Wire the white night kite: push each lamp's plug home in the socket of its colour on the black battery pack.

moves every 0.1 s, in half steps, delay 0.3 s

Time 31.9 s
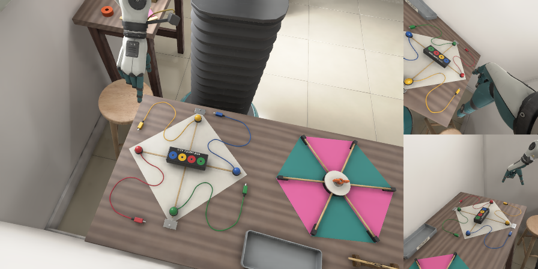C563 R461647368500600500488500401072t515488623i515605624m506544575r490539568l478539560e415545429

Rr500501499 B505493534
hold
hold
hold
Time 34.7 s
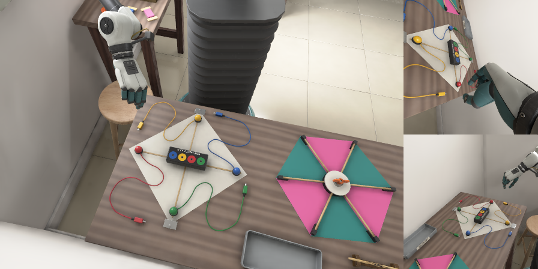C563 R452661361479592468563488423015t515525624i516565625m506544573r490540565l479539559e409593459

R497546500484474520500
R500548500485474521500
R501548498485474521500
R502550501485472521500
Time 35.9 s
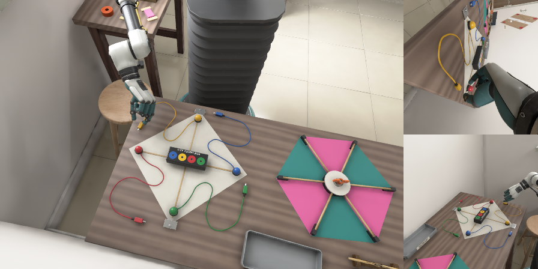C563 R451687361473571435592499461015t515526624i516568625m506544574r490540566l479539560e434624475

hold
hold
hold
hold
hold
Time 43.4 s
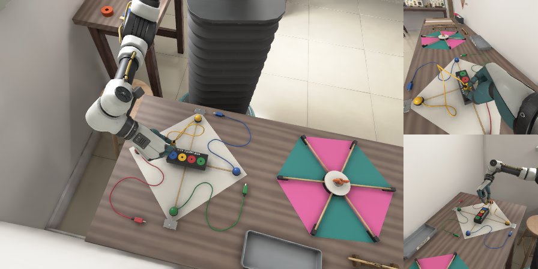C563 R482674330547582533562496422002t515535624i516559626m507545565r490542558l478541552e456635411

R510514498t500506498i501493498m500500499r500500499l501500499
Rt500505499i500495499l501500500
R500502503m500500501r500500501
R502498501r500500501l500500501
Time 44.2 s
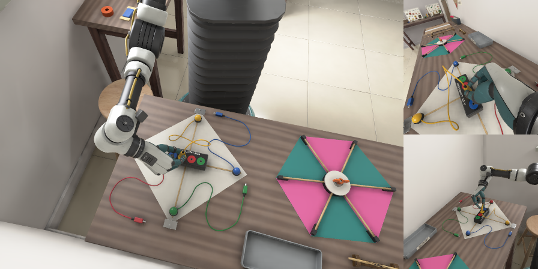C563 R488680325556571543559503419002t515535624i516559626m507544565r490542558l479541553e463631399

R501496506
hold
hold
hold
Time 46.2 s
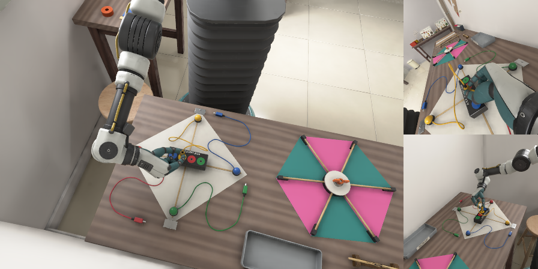C563 R488680325567552554560505420002t516535624i516559625m507545566r490542558l478541553e464612380

R503496505
R502494507501500498500
hold
hold
hold
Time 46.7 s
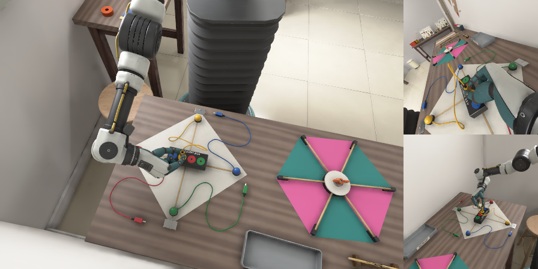C563 R488680325566552554560505420002t515535624i516559625m507545566r490542558l478541553e464612380

hold
R503494503e495522519
R503490503e494538533
R503488505e492540535
Re495520522
R503490505
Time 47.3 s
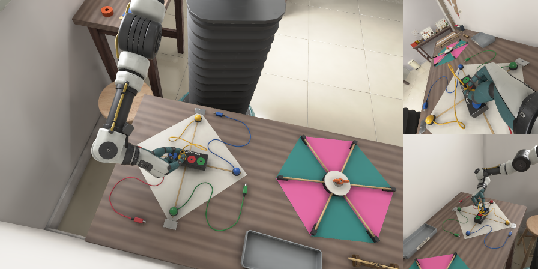C563 R488680325567551554560505420002t515535624i516559625m507545566r490542558l478541553e464613380

hold
hold
hold
hold
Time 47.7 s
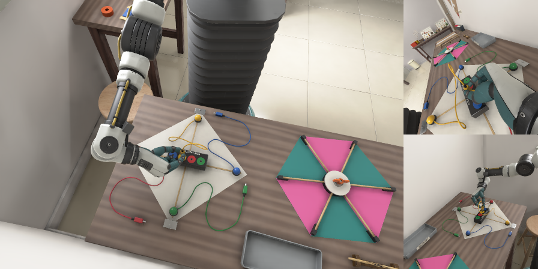C563 R488679326567551554560505420002t515535624i516559625m507545566r490542558l478541553e463619385

R502500501498500499500e502472478
R503502503e504450460
Re505454463
hold
R502496504500500500500
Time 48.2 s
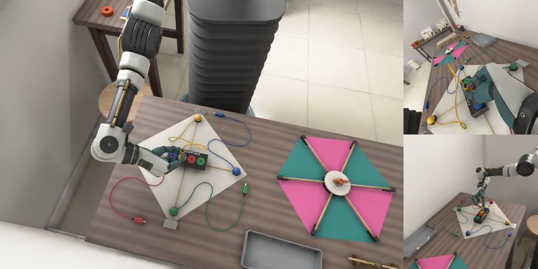C563 R488679326567551554560505420002t515535624i516559625m507545566r490542558l478541553e463618385

hold
hold
R500492503e496518515
R502490504e493536531
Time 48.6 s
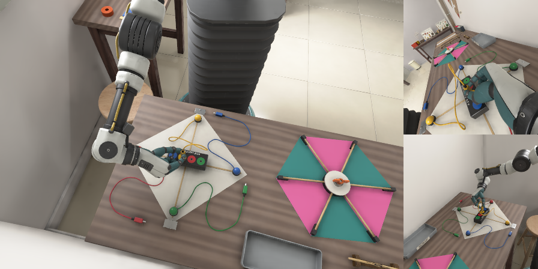C563 R488679325567551554560504420002t515535624i516559625m507545566r490542558l478541553e464612380

R503488505e492538532
hold
R503490505
hold
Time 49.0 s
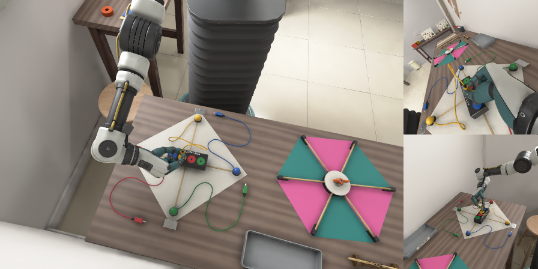C563 R488679325567551554560504420002t515535624i516559625m507545566r490542558l478541553e463615382

hold
hold
R502496501
R500498500498500499500
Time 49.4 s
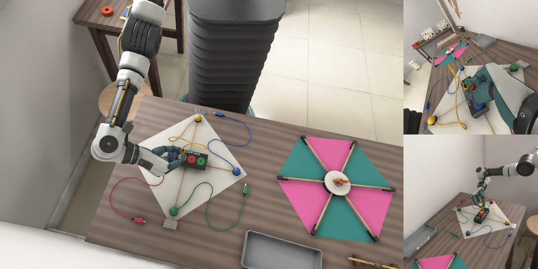C563 R488678326567551554560504420002t515535624i516559625m507545566r490542558l478541553e463619386

R502500501500500497500e503452461
Re504458467
R503498505
hold
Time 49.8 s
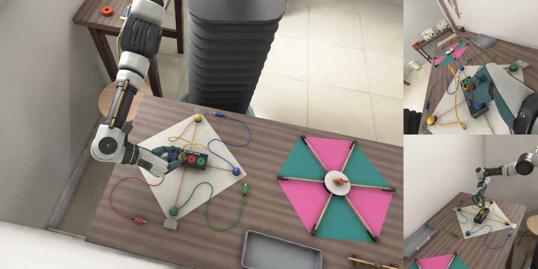C563 R488678325568550554560504420002t515535624i516559625m507545566r490542558l478541553e463617384

hold
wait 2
R502492504e495520519
R502488504e494538533
R502488507e492538535
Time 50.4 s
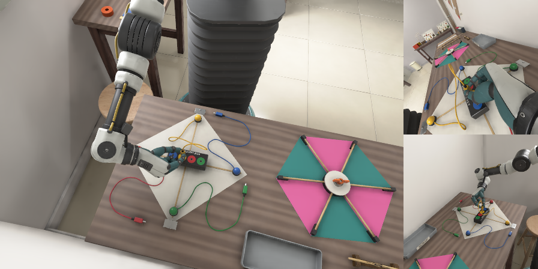C563 R488679326568550554560504420002t515535624i516559625m507545566r490542558l478541553e464612380

R503488505e495520519
Re497506507
hold
hold
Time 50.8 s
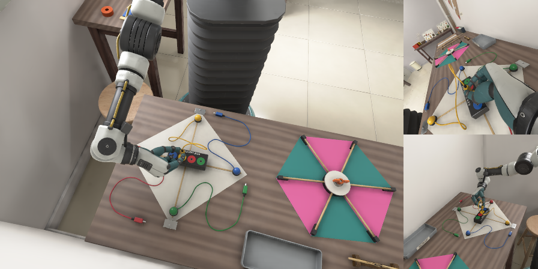C563 R488678326568550554561504421002t515535624i516559625m507545566r490542558l478541553e463617384

hold
hold
R502500501
R502504501499500502500e503468474
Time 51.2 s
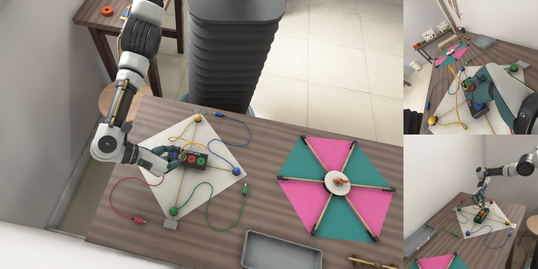C563 R488677326568550554560504420002t515535624i516559625m507545566r490542558l478541553e463619385

Re506468474
R503502505
hold
hold
hold
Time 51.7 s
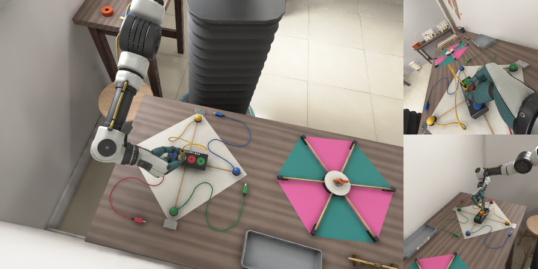C563 R488679325568550554560504420002t515535624i516559625m507545566r490542558l478541553e463614382

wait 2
R502494504e497514510
Re493534525
R502494504t500506498i501496499e489552535
Re489558535
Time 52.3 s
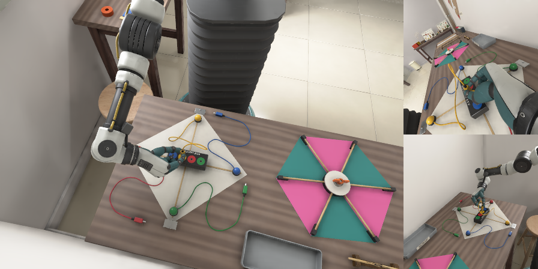C563 R488679325568550554560504420002t515535624i516559625m507545566r490542558l478541553e463614381

Re486560533
Re486560530
Re486560527
Re484558523
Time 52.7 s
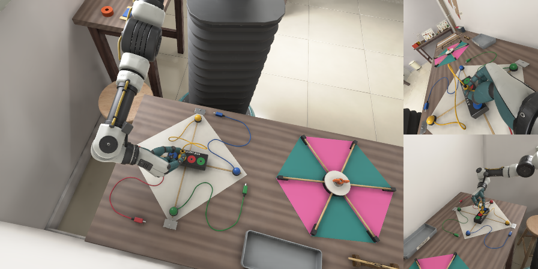C563 R488679326568551554561504420002t515535624i516559625m507545566r490542558l478541553e462622387

R502492501e484556520
Re483554517
Re483552515
R500496503e483546512
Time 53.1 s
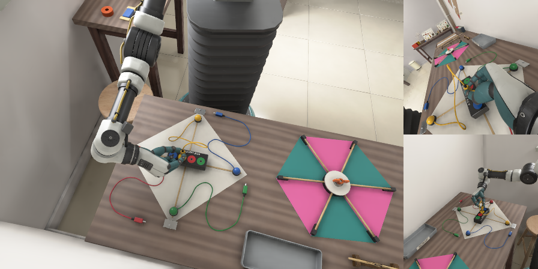C563 R488679326568551554560504420001t515536624i516560625m507545566r490542558l478541553e460633392

Re485540509
Re488534506
R503498503e489528504
Re492522501
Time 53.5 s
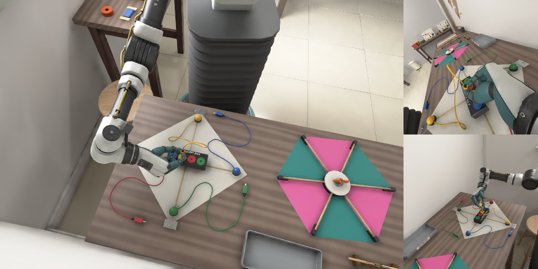C563 R488679326568551554560504420001t515536624i516560625m507545566r490542558l478541553e457644396

hold
hold
hold
hold
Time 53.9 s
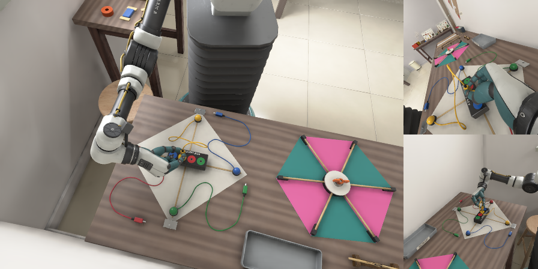C563 R488679326568550554560504420001t515536624i516560625m507545566r490542558l478541553e455650397

hold
R502500501
R502504501501500498500
R501508498
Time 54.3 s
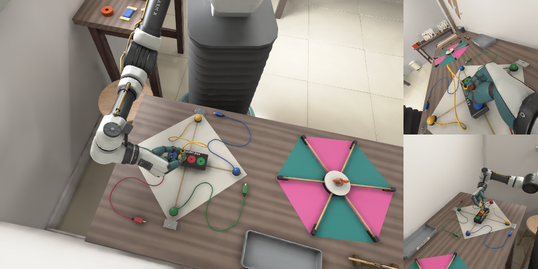C563 R488679326568550554560504420001t515536624i516560625m507545566r490542558l478541553e455650397

R501510498501500498500
R501510498
R502510501
R502510501
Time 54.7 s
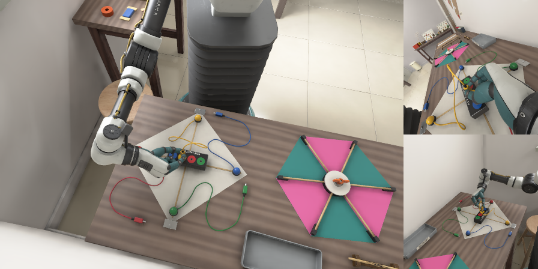C563 R488680325568549554561504420001t515536624i516560625m507545566r490542558l478541553e455650396

R500510503
R500510503t501505498i500494498
R501512506t500506498i500493498
R503496503500500500500t500508498i501492498m500500499r500500499l500500499
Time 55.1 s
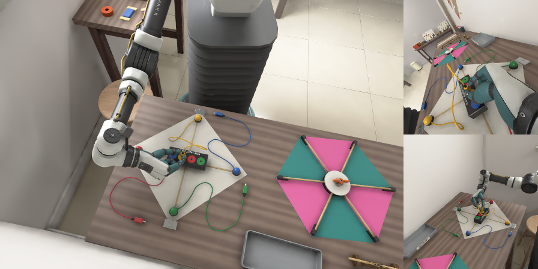C563 R488682325568549554561503420001t516536624i516560625m507545566r490542558l478541553e456650395

Rt499509498i501491498m500500498r500501498
Rm500500497
Rt500509497i501491497l500501499
hold
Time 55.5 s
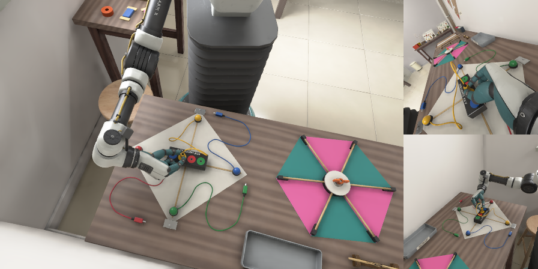C563 R488683325568549554560503420001t517536624i516559625m507545566r490542558l478541552e456649395

hold
Rt500508497i501492497r500500499
R500500503t500510497i501490497
R498504506i502489496
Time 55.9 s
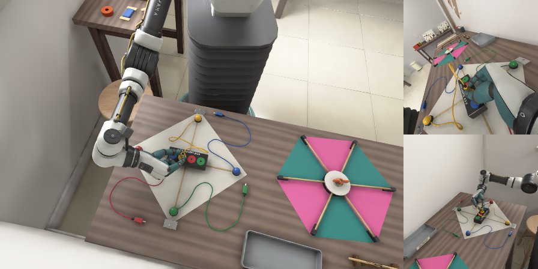C563 R488682325568549554560503420001t516536624i516559626m507545563r490543556l478542551e456650395

R498508506t500511496
R498512506t500512496i502488496
R499514504t500515495i502486495
R499516507t500517494i502483494
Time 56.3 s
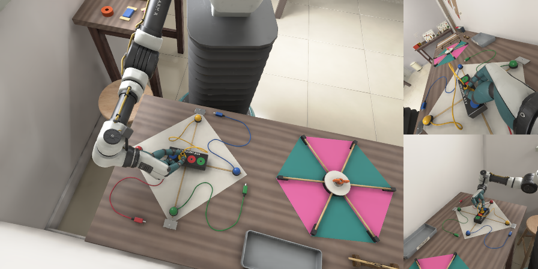C563 R488683325569549554560503420001t516536624i516559625m507545563r490543556l478542551e456649395

R500518510t500519492i503480492
R498522512t500521492i504478491
R498522512t500523490i505475489
R498522512
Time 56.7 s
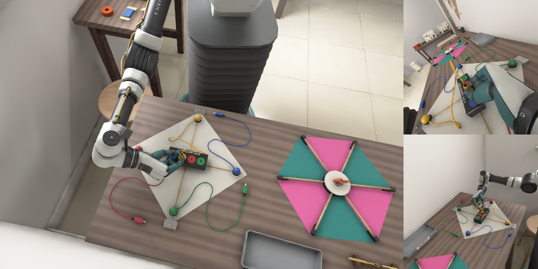C563 R487684325569549554560502420000t517537624i516559625m507545563r490543556l478542551e456649394

R497524513t500523490
R496528515
R500498500500500500500
R503496503503500503500
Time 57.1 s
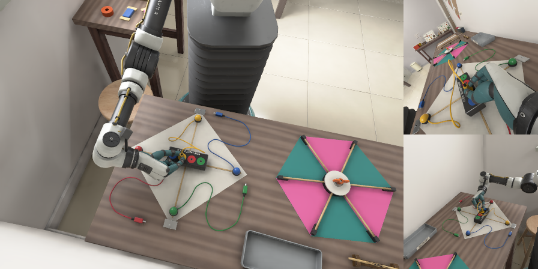C563 R487685325569549553560502420000t518537623i516559625m507545563r490543556l478542551e456649394

R503498503
hold
hold
hold
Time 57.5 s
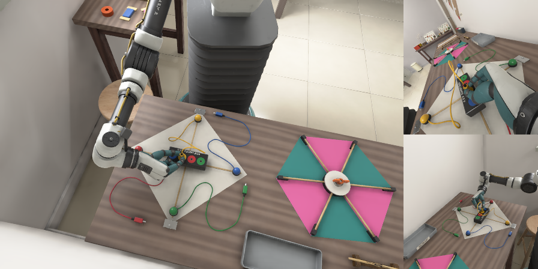C563 R487685325569549553560502420000t517537624i516558625m507545563r490543556l478542551e456649394

R502502504t502523491i504477490
R503500505500500503500t501511496i502489496
Rt500499500i499500500
R503498505t500498500i499502500
R502496504502500501500t500496500i499503500
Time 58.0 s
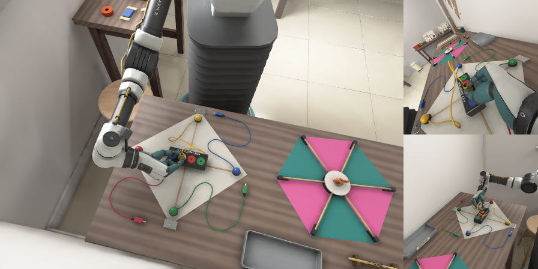C563 R487685325569549554560502420000t517537624i517559625m507545563r490543556l478542551e456649394

hold
R500494503
R496486499
R484476495500502500500t499499500m500500502r500498502l501498502
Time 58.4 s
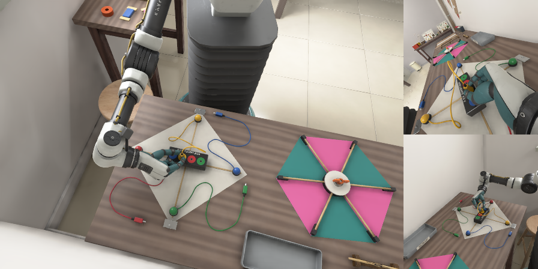C563 R487685325569549554560503420005t517533624i516562626m507545563r490543556l478542551e456650395

R453464495499512502500
R418458500497524503500r500499502l500500501
R392462516499536504500m500501504r500500504l500500503
R384468529499540504500t499495501i500505500m500501504r500499504
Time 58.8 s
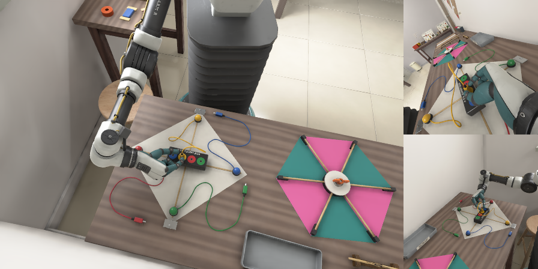C563 R485682325569549554560504420007t517532624i515563626m507544564r490542557l478541552e455649395

R384476542499542504500m499500504r500498504
R387480545499540504500m499498505r500498503l500500502
R391484546499538504500t499498500m500498505r500500502
R402486542499534504500m500499504r500500502l500500502
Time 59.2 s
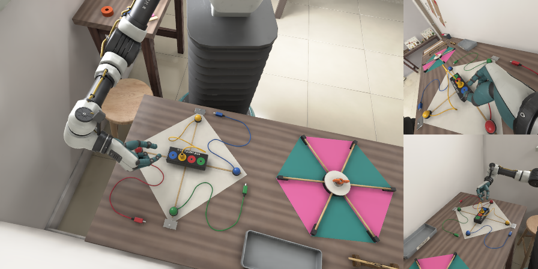C563 R466676327577552537541504409011t516529624i515565626m507545568r490541561l478540555e440647406

R428490532499526504500r500501503l501499503
R458492520500516503500r500500502l500500501
R484496510502508501500r500501501l500500501
Rl500499501
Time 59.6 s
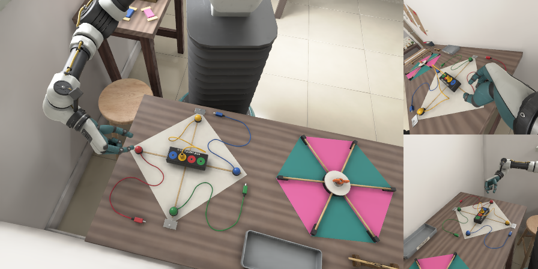C563 R446674334582554517518505402014t515526624i516568626m506543573r490540564l478540557e421636425

hold
hold
R502496501 B500500501
B501501508
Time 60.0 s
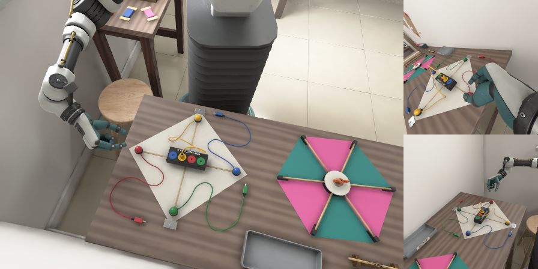C563 R442674336582555513512505401014t515526624i516568626m506543574r490540566l478539560e416630430

B502502520
B503504536
B503506550
B504508562
B505509571
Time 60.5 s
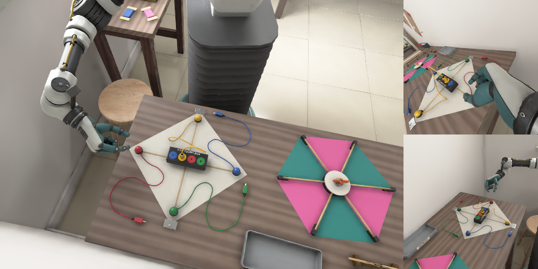C563 R447673332582555516516505401014t515526624i516568626m506543574r490540566l478539560e417630427

B506509577
B505509578
B505509577
B505509572
